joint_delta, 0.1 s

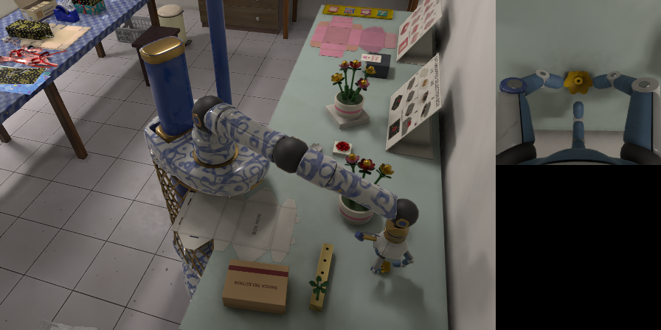R joints 1 80 42 46 -45 66 -63, 676 147 30, 0 1 -100, -5 100 1, 48, tips 0 -32 133, 27 16 133, -28 16 132. Torso joints 595. Base. Camera 886 -538 1085, -55 45 -70, 67 74 -5

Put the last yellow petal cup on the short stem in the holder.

R496516495490498490498501t500500500i500500500m500500500 B500500500
